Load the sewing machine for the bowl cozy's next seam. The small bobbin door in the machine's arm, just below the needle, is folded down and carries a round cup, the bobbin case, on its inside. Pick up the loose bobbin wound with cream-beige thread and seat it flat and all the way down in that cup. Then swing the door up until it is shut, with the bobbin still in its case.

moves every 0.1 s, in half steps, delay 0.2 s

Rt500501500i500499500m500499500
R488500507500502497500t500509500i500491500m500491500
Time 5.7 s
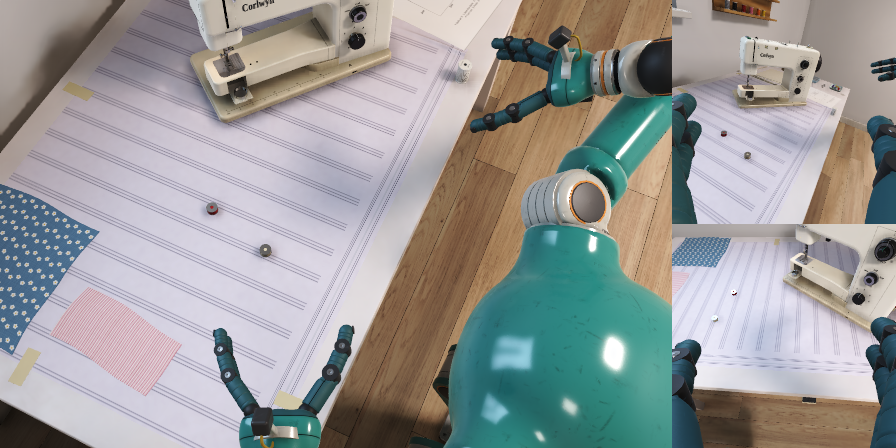C562 R560706417419552528532500595126t500425646i512574647m488574647e642726442 L486702318500506600599485501126t500575645i512426647m488426647e475769239

R469502519498504494500t500512500i500488500m500488500
R444506529495508488500t500511500i500489500m500489500
R420510536496512485500t500508499i500490499m500490499
R408516536499512483500t500507500i500489500m500489500
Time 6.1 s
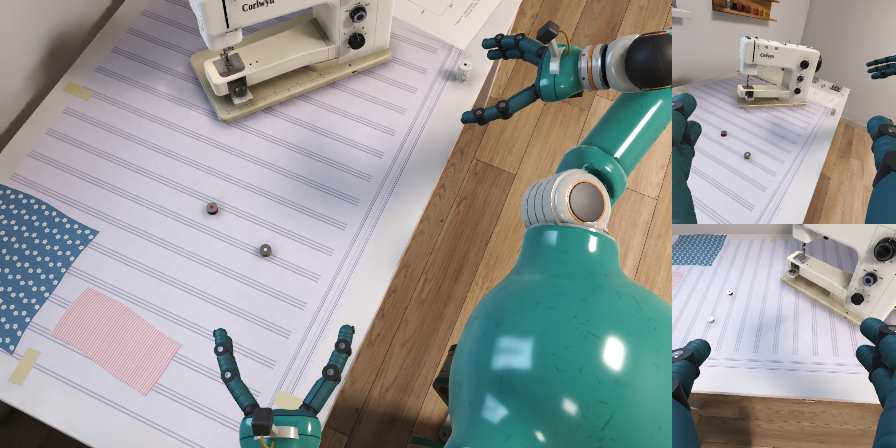C562 R555706420422555529534500594112t500435646i512564647m488564647e641723443 L486702318500506600599485501126t500575645i512426647m488426647e475769239

R404524532499514483500t500506500i500489500m500489500
R403532524501516486500t500506500i500488500m500488500
R402538514504514486500t500507500i500489500m500489500e328496554
R404542507507514486500t500508500i500489500m500489500e329508537
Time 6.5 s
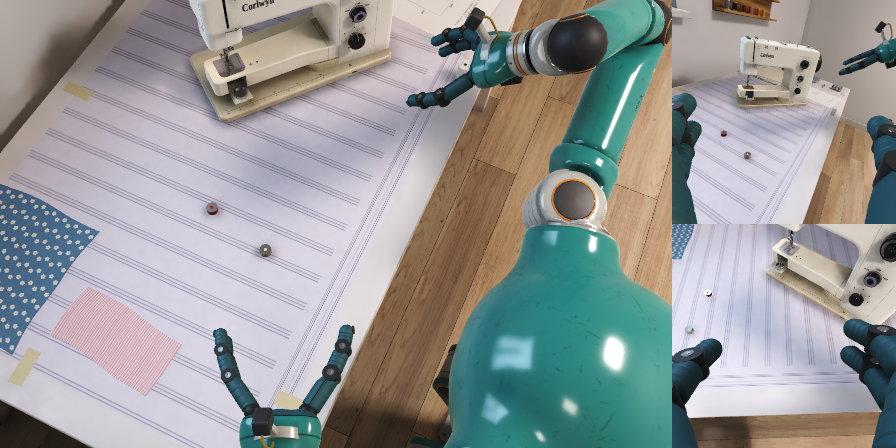C562 R536710427433565535543496590092t500443646i512552647m488552647e622711452 L486702318500506600599485501126t500575645i512426647m488426647e475769239

R406546501509514489500t500508500i500488500m500488500e354506513
R410552492511514491500t500508500i500488500m500488500e380498497
R412556485513512494500t500509500i500488500m500488500e399488486
R417560479515510496500t500509500i500488500m500488500e408484478
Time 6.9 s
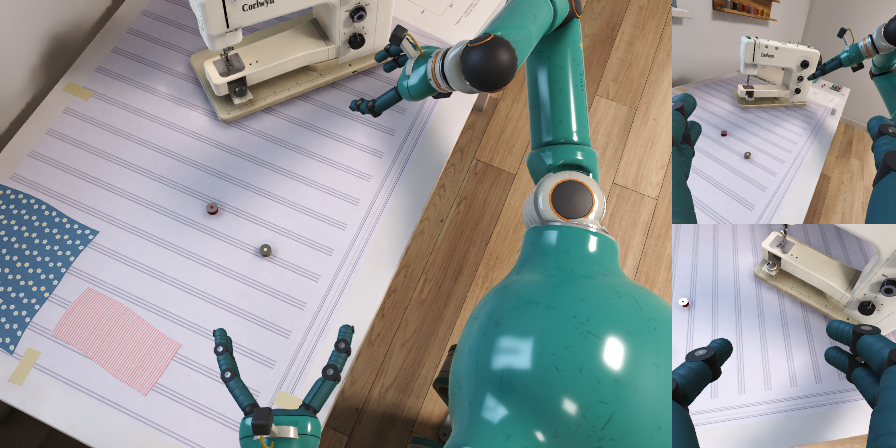C562 R515719429444569545552487584070t500452646i512538647m488538647e587711460 L486702318500506600599485501126t500575645i512426647m488426647e475769239

R421562472516508497500t500510500i500495500m500495500e411482473
R426566465517506499500t500512500i500494500m500494500e412480464
R431568459517504501500t500512500e414474454
R440570451518502506500t500502500i500498500m500498500e416476450
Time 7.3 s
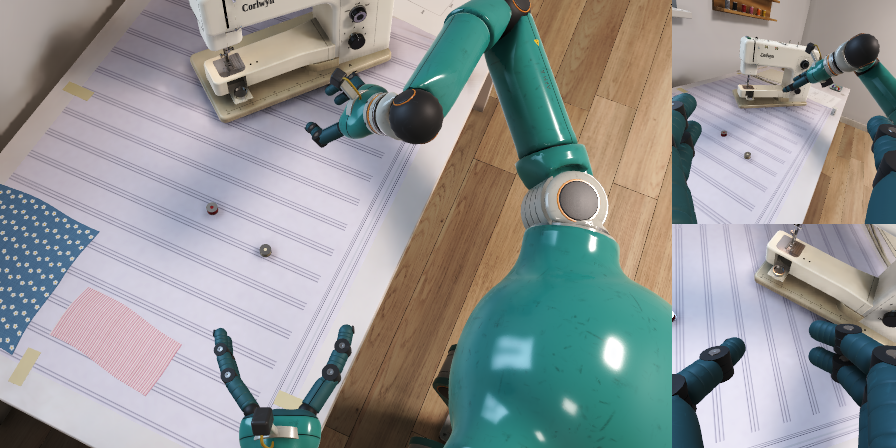C562 R497732424450565557558476578048t500462646i512527647m488527647e566709455 L486702318500506600599485501126t500575645i512426647m488426647e475769239

R445570444519500507500t500508498i500492498m500492498e413476440
R451570439518496509500t500505500i500499500m500499500e412484430
R457570434516494510500t500510498i500494499m500494499e413488419
R466568429514492514500t500516495i500490497m500490497e417492411
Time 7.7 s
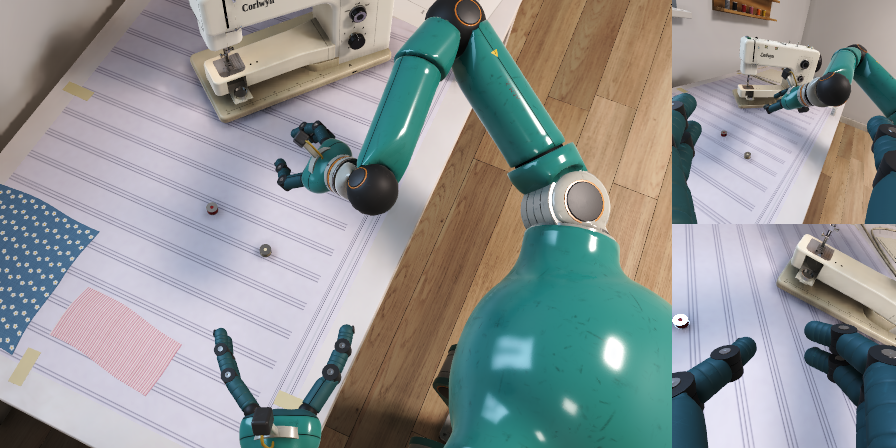C562 R484746414448554567560467573033t500471645i512522646m488522646e547703444 L486702318500506600599485501126t500575645i512426647m488426647e475769239

R472566424513490515500t500500501i500502500m500502500e421494397
R481564419511488517500t500496502i500505501m500505501e427504394
R489562415510486518500t500492503e433510384
R495552426506486516500e451504392
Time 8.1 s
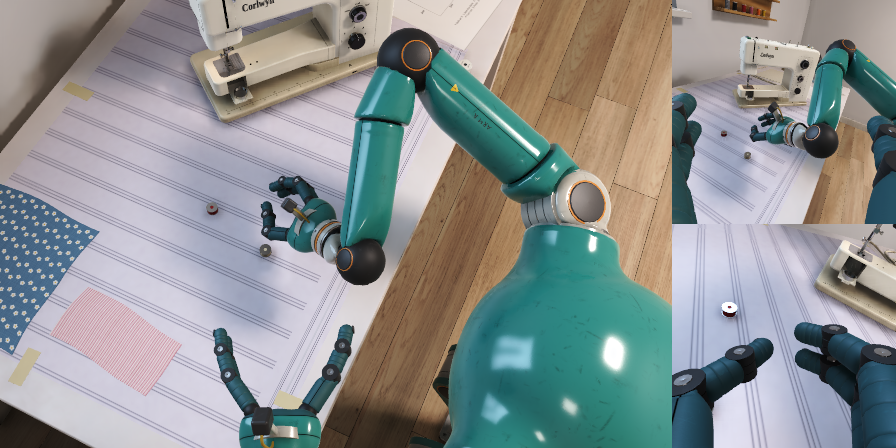C562 R476760398439539569559465573019t500481644i512518645m488518645e528701424 L486702318500506600599485501126t500575645i512426647m488426647e475769239

R498538442503488513500e467506415
R500522466502492509500
R501510486
hold
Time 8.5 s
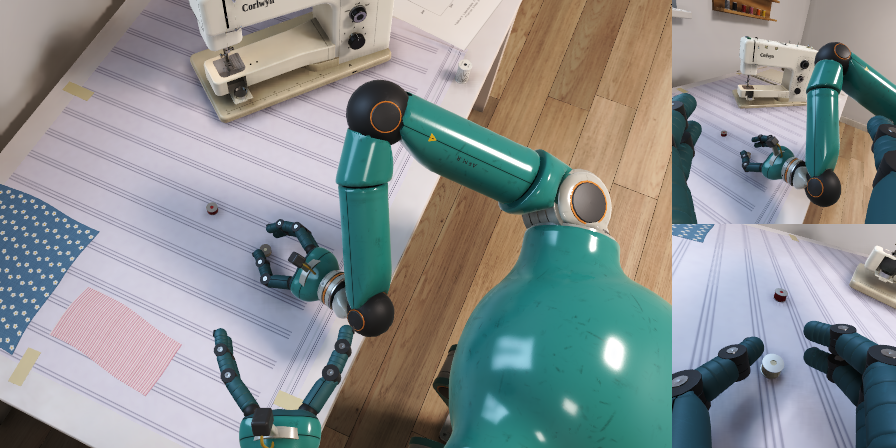C562 R475770383429528564556468576031t500475646i512523647m488523647e517703402 L486702318500506600599485501126t500575645i512426647m488426647e475769239

hold
R498500501
R495508507
R492514512499500498500
R493518511
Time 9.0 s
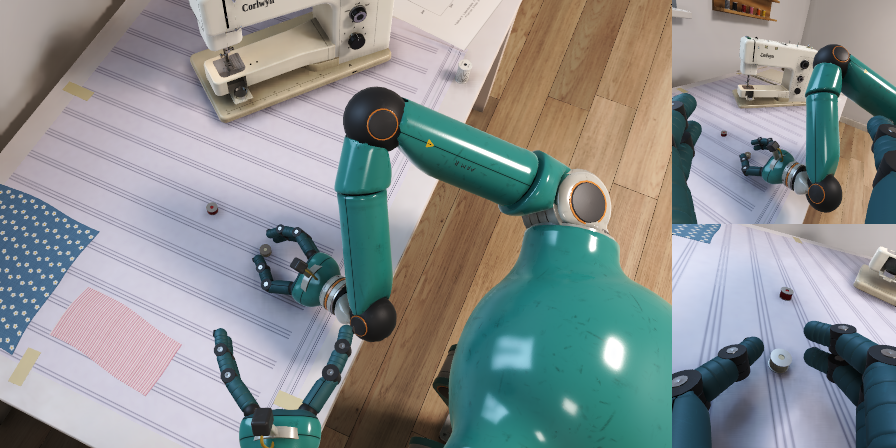C562 R474770383428527564556469577031t500475646i512523647m488523647e516704400 L486702318500506600599485501126t500575645i512426647m488426647e475769239

R495516507
R498512501
R500508500
hold
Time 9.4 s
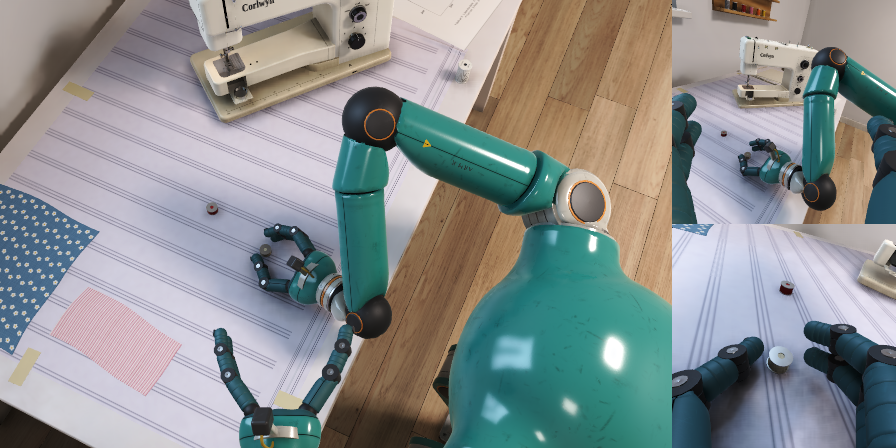C562 R473774385428528564556469577031t500475646i512523647m488523647e515706401 L486702318500506600599485501126t500575645i512426647m488426647e475769239

R500502500
hold
hold
Rt500505500i500496500m500496500
Rt500512500i500488500m500488500
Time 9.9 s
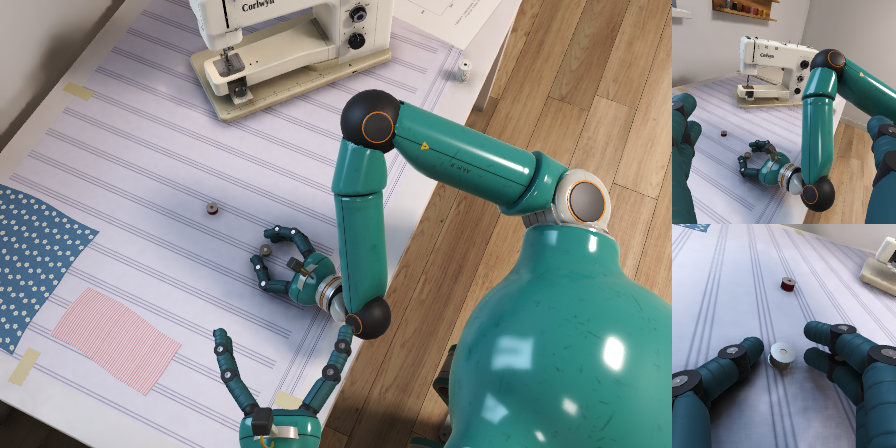C562 R473775385428528564556469577031t500475646i512523647m488523647e515707401 L486702318500506600599485501126t500575645i512426647m488426647e475769239

Rt500504499i500497499m500497499
Rt500503500i500498500m500498500
Rt500502500i500498500m500498500
Rt500505499i500496500m500496500
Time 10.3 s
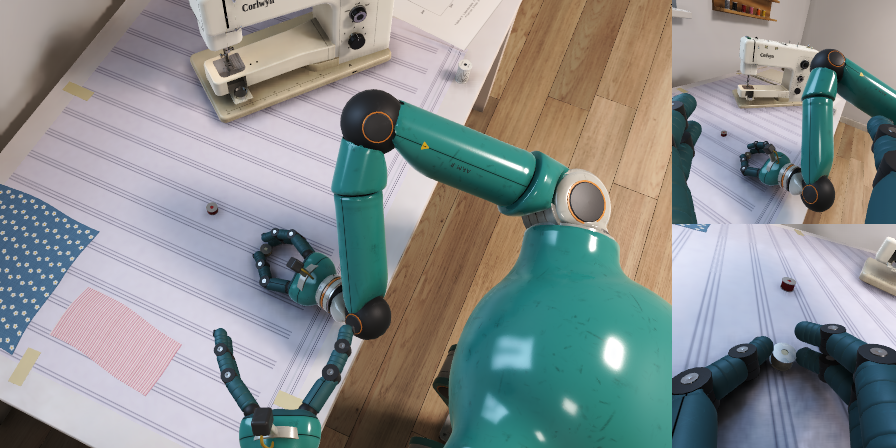C562 R473775385428528564556469577017t500483645i512517646m488517646e515707401 L486702318500506600599485501126t500575645i512426647m488426647e475769239

Rt500506498i500495499m500495499
Rt500501500i500499500m500499500
Rt500503499i500499499m500497499
Rt500503499i500499499m500496498
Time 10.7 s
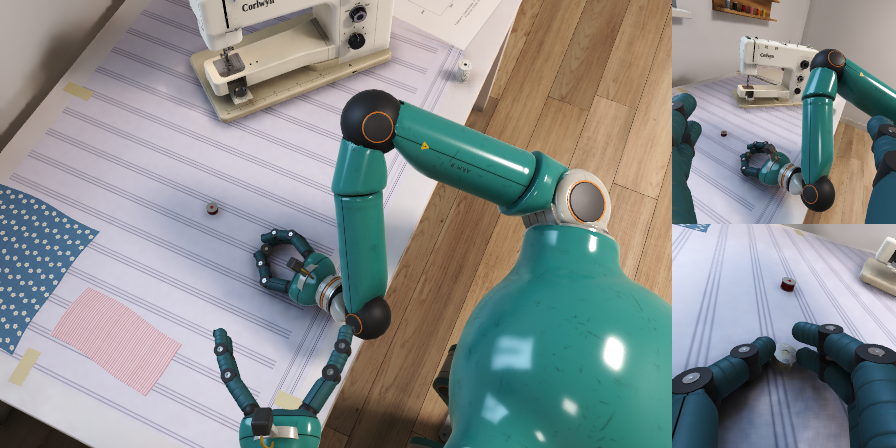C562 R473775385428528564556469577013t500485645i512514646m488516647e515707401 L486702318500506600599485501126t500575645i512426647m488426647e475769239

Rt500504499
R500494500i500499500
R500488500m500496499
R500476506500502500500
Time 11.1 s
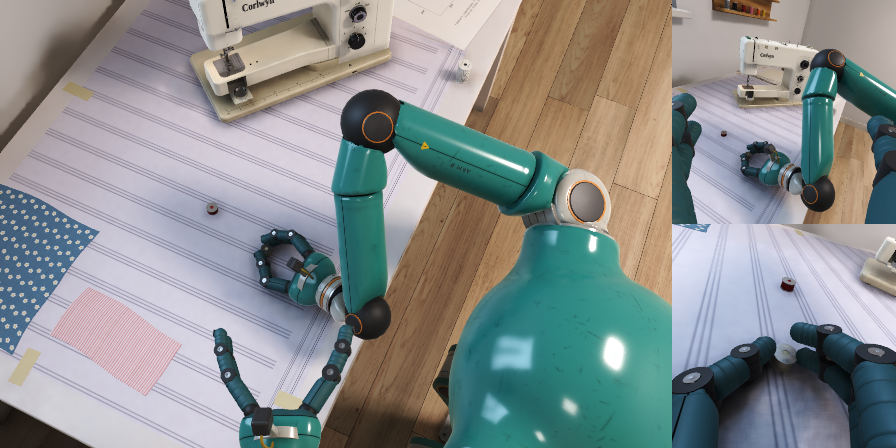C562 R473775385428528564556469577012t500485645i512513645m488516646e515707401 L486702318500506600599485501126t500575645i512426647m488426647e475769239

R499462517500506500500m500495499
R494452542503512500500
R493452566504518499500
R490460581504520499500
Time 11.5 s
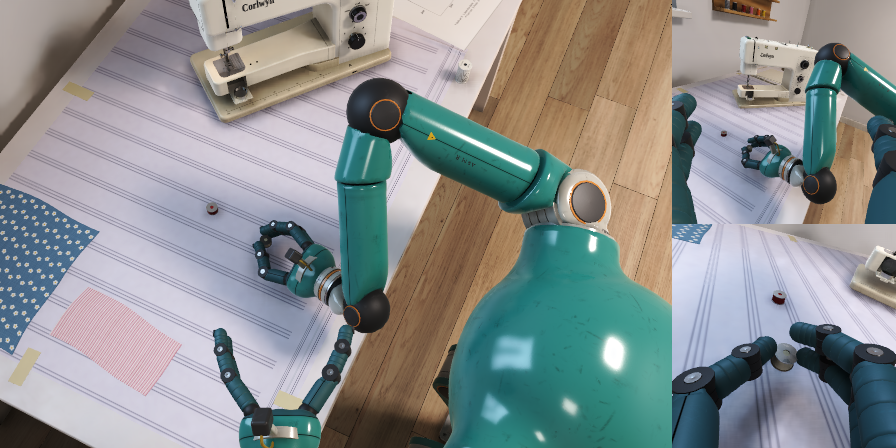C562 R473768387430528566558468575012t500486645i512512645m488517647e517703403 L486702318500506600599485501126t500575645i512426647m488426647e475769239

R491472589504520499500
R494480592506520500500e529484544
R492486590506518500500e526492541
R491492591504518499500e525496539
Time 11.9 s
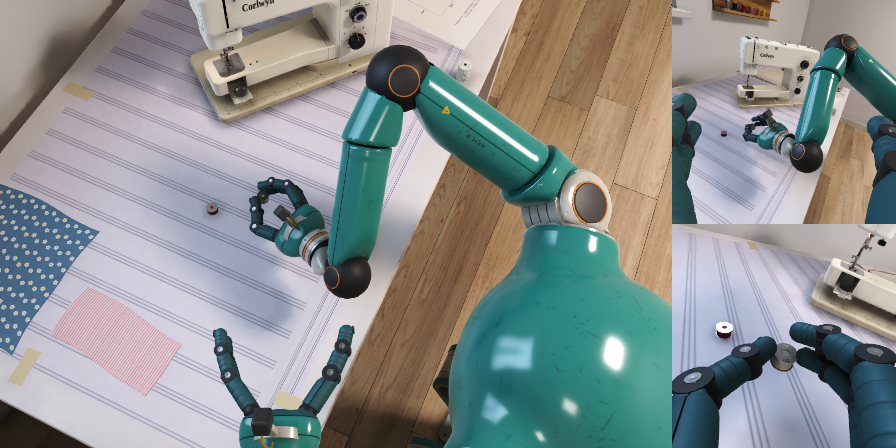C562 R471761405441527576568466565012t500486645i512512646m488516647e524698413 L486702318500506600599485501126t500575645i512426647m488426647e475769239

R492496596504520499500
R492498593504520499500
R492500590504518499500
R495502575503516500500
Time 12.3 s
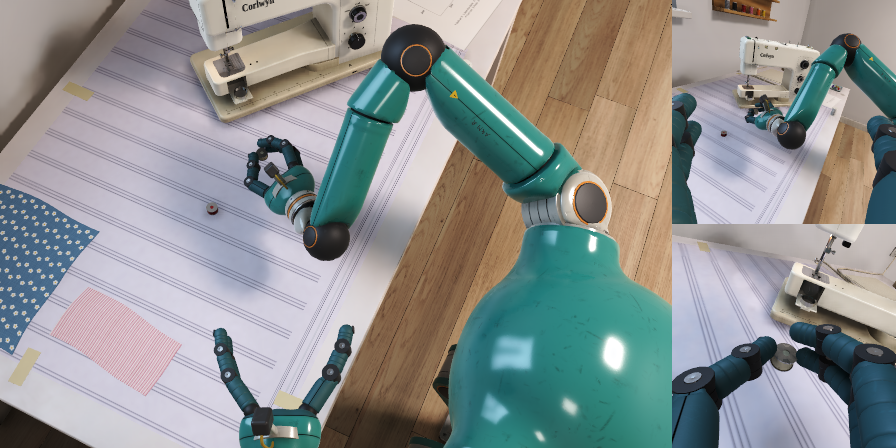C562 R470759426453524585577464553012t500486645i512512646m488516647e529697422 L486702318500506600599485501126t500575645i512426647m488426647e475769239

R497504552503512500500
R498502525
R499500508
hold
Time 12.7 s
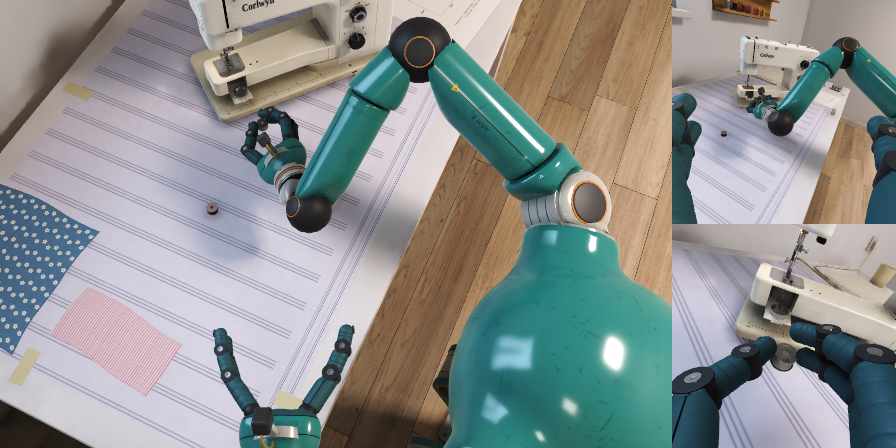C562 R469759440462523590582462544012t500486645i512512646m488516647e532699427 L486702318500506600599485501126t500575645i512426647m488426647e475769239

hold
R487500519
R474498540503502500500e502518514
R467500560504504502500e504528523
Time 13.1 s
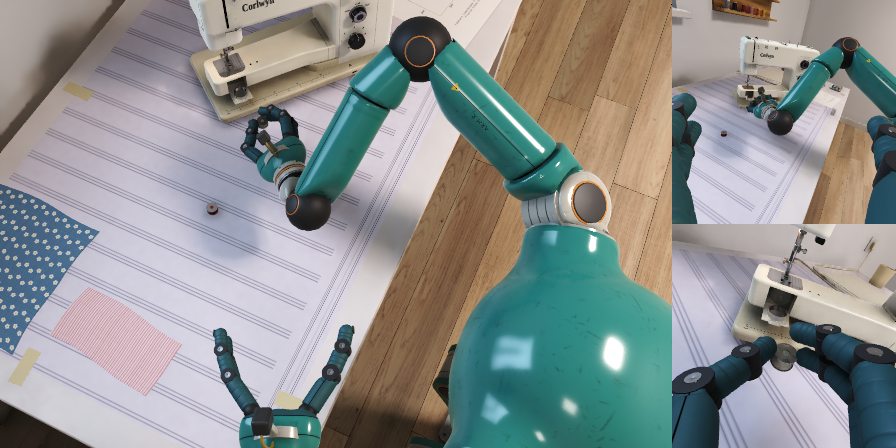C562 R469759441462522590582462544012t500486645i512512646m488516647e532699428 L486702318500506600599485501126t500575645i512426647m488426647e475769239

R461500569505504503500e501528520
R463502565505504503500
R472502550504502502500
R482504531
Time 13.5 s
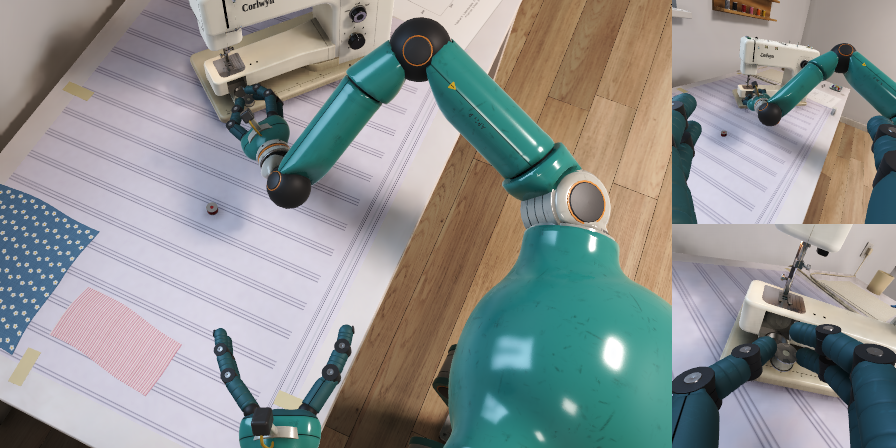C562 R461759454465519592584462540012t500486645i512512646m488516647e533704432 L486702318500506600599485501126t500575645i512426647m488426647e475769239

R491502518
hold
hold
hold
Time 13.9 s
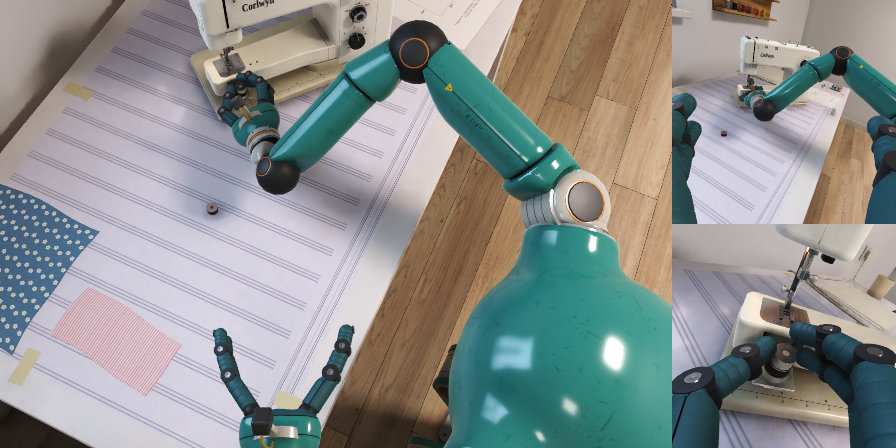C562 R458759460465518592584462539012t500486645i512512646m488516647e532706433 L486702318500506600599485501126t500575645i512426647m488426647e475769239

R498504501
R496510501
R497512500
R500510500
R500508500
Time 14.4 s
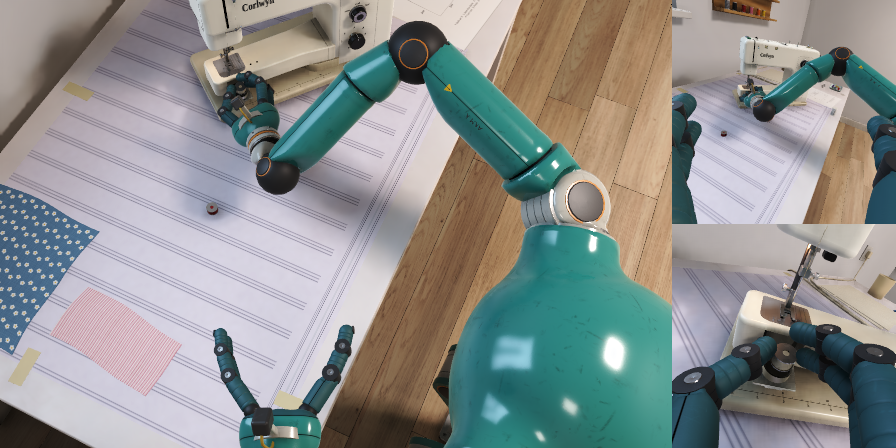C562 R458761460465518592584462539012t500486645i512512646m488516647e532707433 L486702318500506600599485501126t500575645i512426647m488426647e475769239

R500510500
hold
hold
Rt500502499
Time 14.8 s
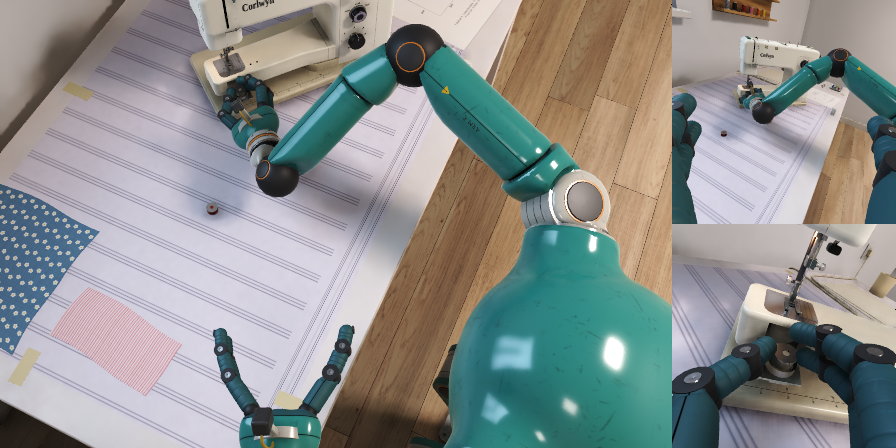C562 R457763460465518592584462539012t500486645i512512646m488516647e531708433 L486702318500506600599485501126t500575645i512426647m488426647e475769239

hold
Rm500496499
Rt500501500m500499500
Rt500499500i500501500m500501500
Rt500498500i500503500m500502500
Rt500496500i500504500m500504500
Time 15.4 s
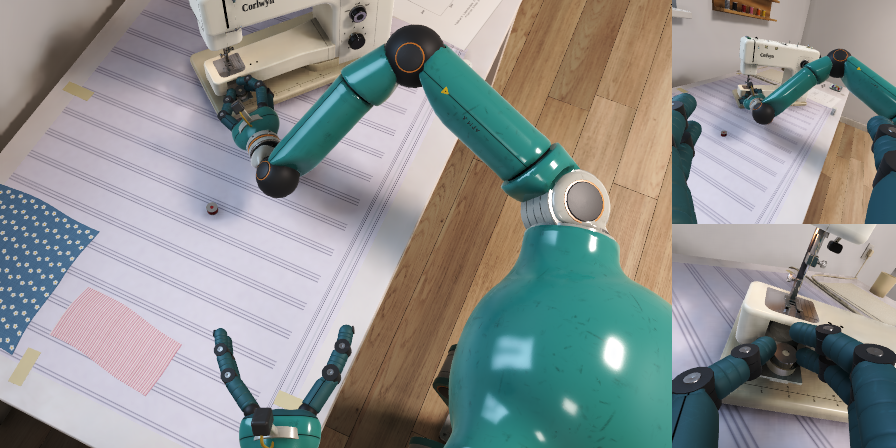C562 R457763460465518592584462539012t500485645i512512646m488516647e531708433 L486702318500506600599485501126t500575645i512426647m488426647e475769239

Rt500496500i500504500m500504500
Rt500496500i500503500m500503500
Rm500501500
R502500499t500498500
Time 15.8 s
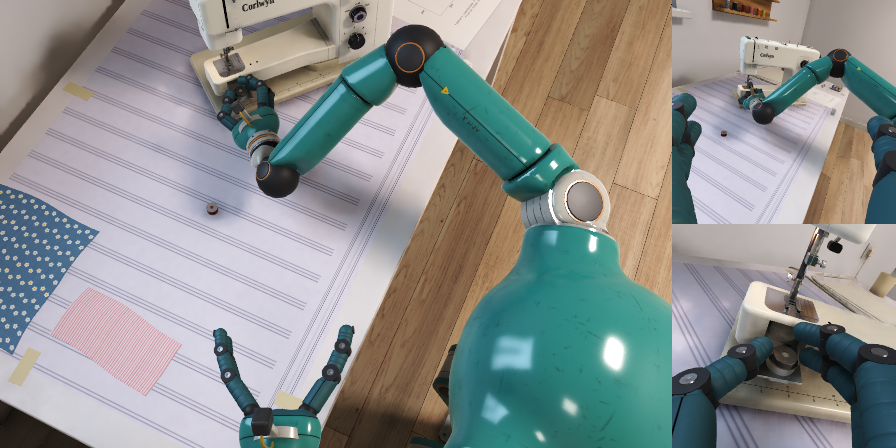C562 R458763460465518592584462539019t500482645i512516645m488520647e531708433 L486702318500506600599485501126t500575645i512426647m488426647e475769239

R504498492i500502501m500499500
R507496484t500497500i500504501m500501500
R515496474494500500500i500504501
R524500469490500501500
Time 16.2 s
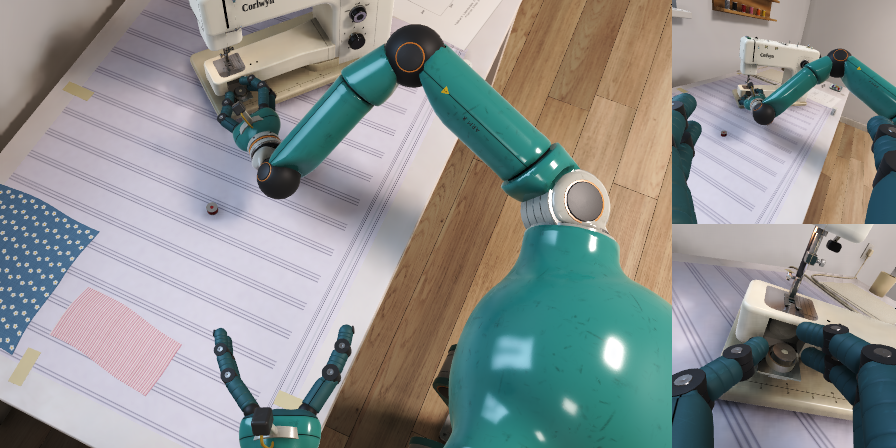C562 R458763459465518592584462539023t500479645i512518646m488521647e531708433 L486702318500506600599485501126t500575645i512426647m488426647e475769239

R529510476487500500500i500502500
R530518485484498500500
R526524499483498499500
R519524510486500499500
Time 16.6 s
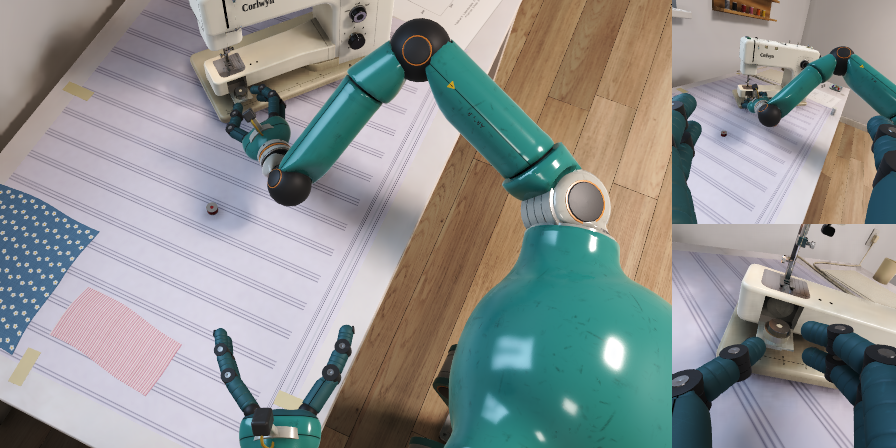C562 R463764454465525590584465542028t500477645i512521646m488522647e533706434 L486702318500506600599485501126t500575645i512426647m488426647e475769239

R507520515489500499500
R499512511
R497506505497500500500
R498502501
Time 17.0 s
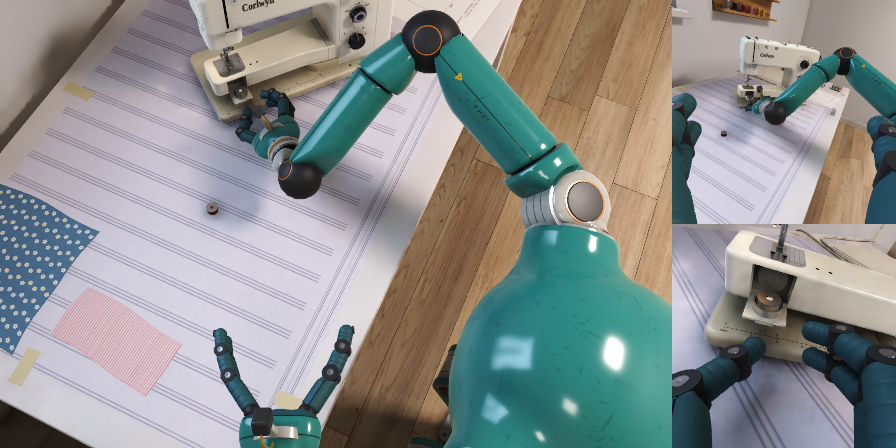C562 R466769456464534587583469546028t500477645i512522646m488522647e538707438 L486702318500506600599485501126t500575645i512426647m488426647e475769239

hold
hold
R495500510
R490498519
R490500522
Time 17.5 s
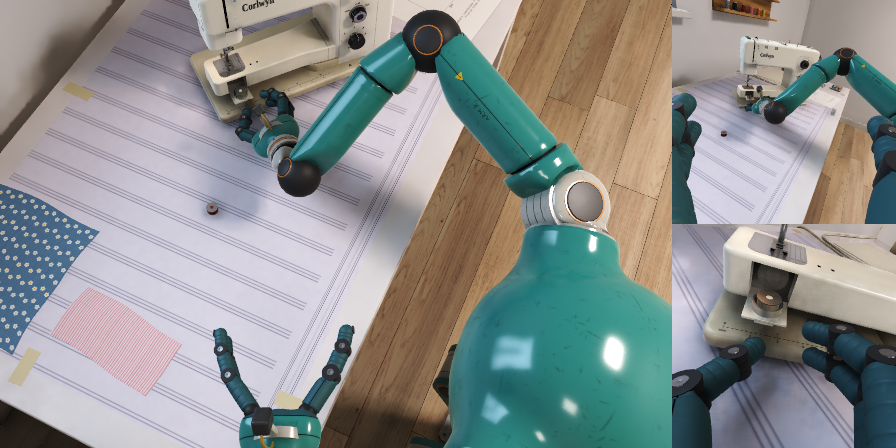C562 R466769456464534587583469547028t500477645i512522646m488522647e538707439 L486702318500506600599485501126t500575645i512426647m488426647e475769239

R493498516
R496492508
R500484500
R502480496e509500508
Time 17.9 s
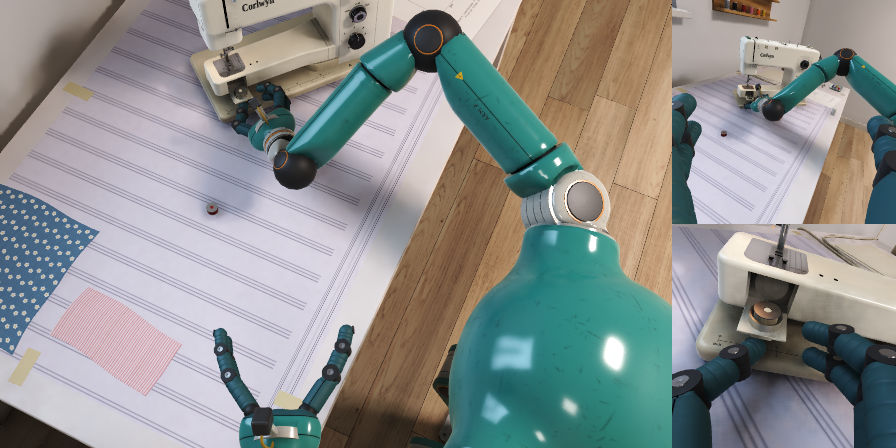C562 R464769460464534587583469547028t500477645i512522646m488522647e538708440 L486702318500506600599485501126t500575645i512426647m488426647e475769239

R502478499e512502511
R500480503
R498480504
R495480507
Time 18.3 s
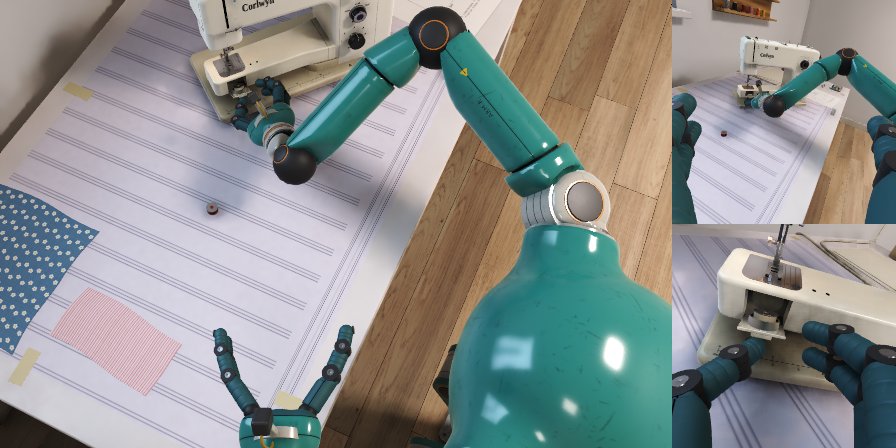C562 R464765460464535587583469547028t500477645i512522646m488522647e540707441 L486702318500506600599485501126t500575645i512426647m488426647e475769239

R495482510
R495486510
R495488510
R495490510
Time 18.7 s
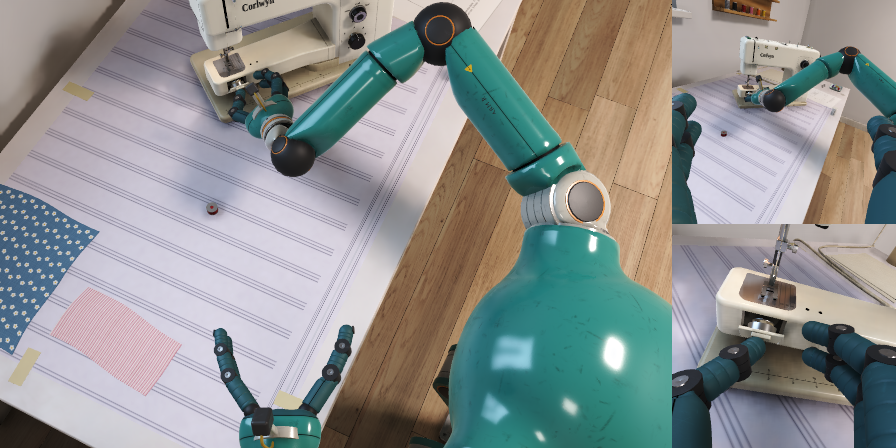C562 R464761461464535587583469547028t500477645i512522646m488522647e542705441 L486702318500506600599485501126t500575645i512426647m488426647e475769239

R496492508
R497498505
R497500505
hold
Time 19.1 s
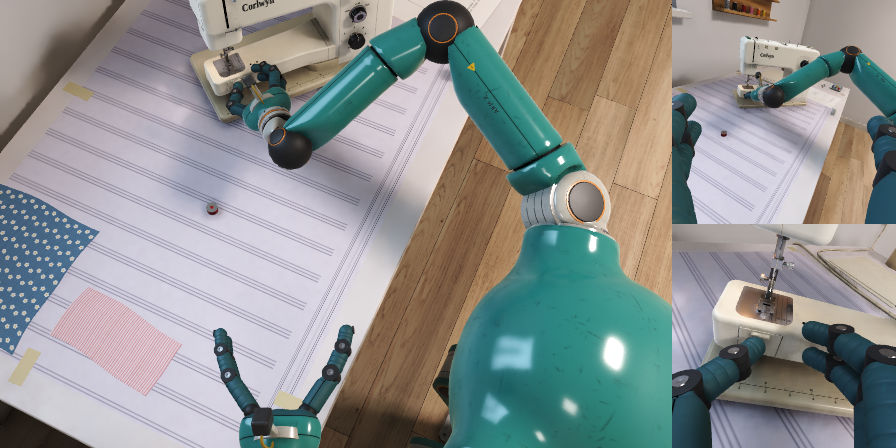C562 R463759463464535587583469547028t500477645i512522646m488522647e543705442 L486702318500506600599485501126t500575645i512426647m488426647e475769239

hold
R503498495t500499501
R510494481t500494501i500505500m500504499
R519488460t500487500i500513500m500513499
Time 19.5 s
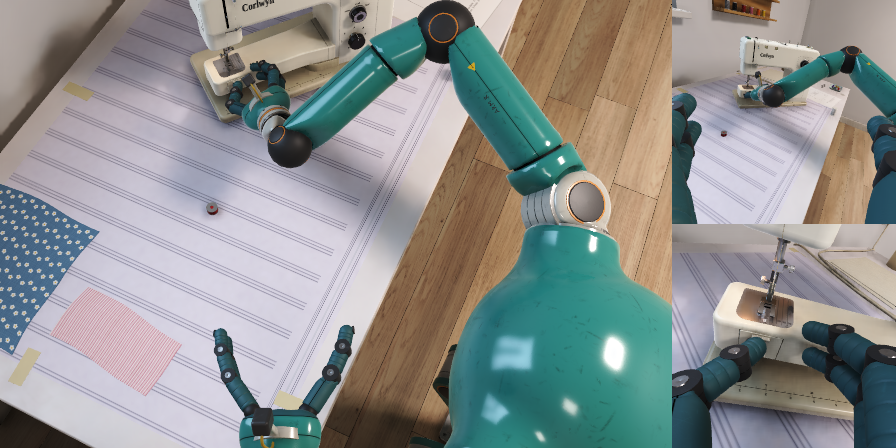C562 R462759463464535587583469547027t500477645i512522646m488522647e543705442 L486702318500506600599485501126t500575645i512426647m488426647e475769239

R526478447t500480500i500521500m500521500
R530468436t500475500i500526500m500526500
R531462432500500500500t500474500i500528500m500528500e500468482
R530458436t500472500i500524500m500525500e500466479
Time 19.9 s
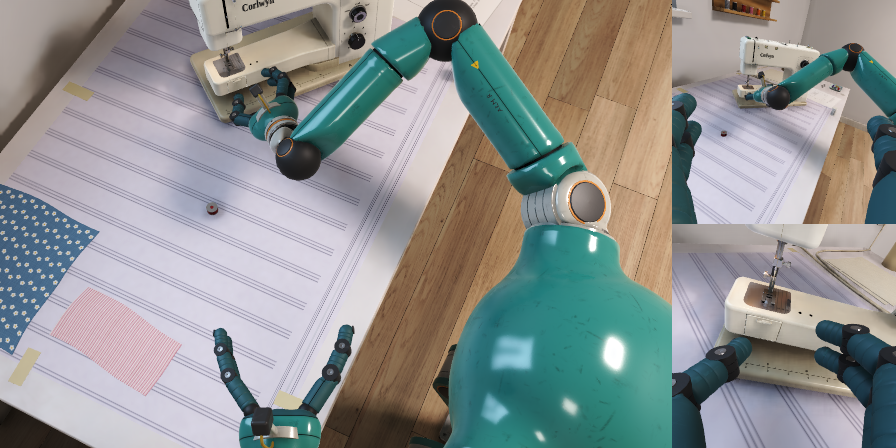C562 R467755454464535587583469547056t500462646i512536647m488536647e543703441 L486702318500506600599485501126t500575645i512426647m488426647e475769239

R526460444t500477500i500524500m500524500
R521470459
R512480474i500510499m500510499
R505490488t500495499
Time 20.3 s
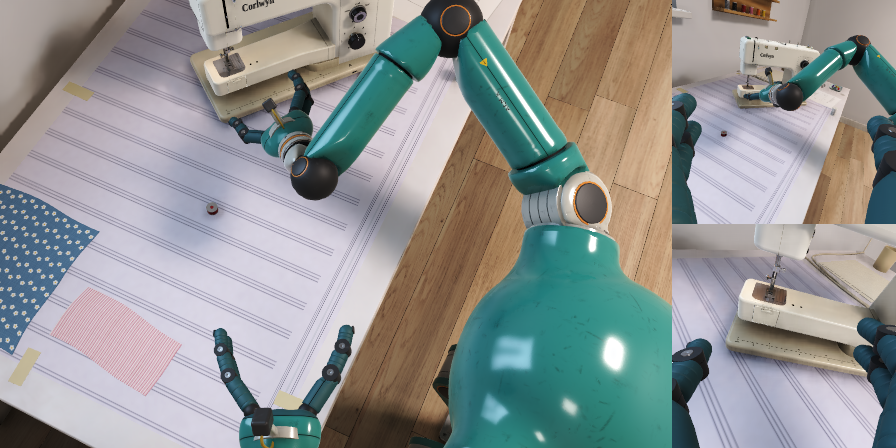C562 R473747441463534586583470547120t500431646i512568647m488568647e543696437 L486702318500506600599485501126t500575645i512426647m488426647e475769239

Rt500497500
Rt500498500i500501500
hold
hold
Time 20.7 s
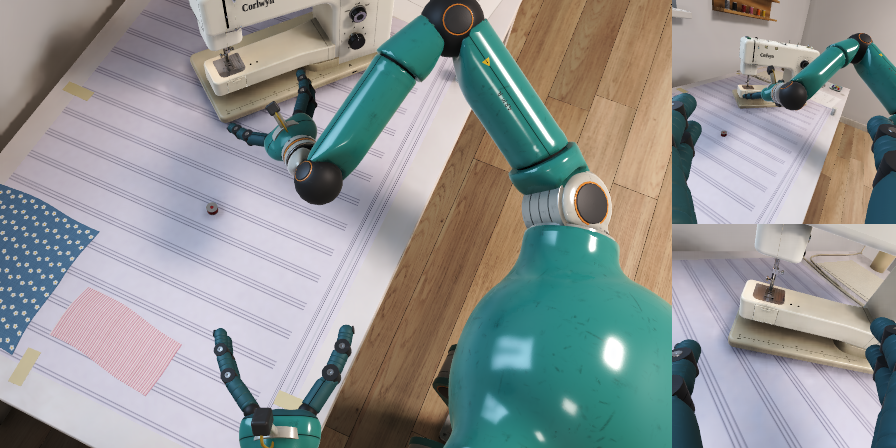C562 R475745438464534587583469547126t500424646i512573646m488573647e543694436 L486702318500506600599485501126t500575645i512426647m488426647e475769239

hold
hold
hold
hold
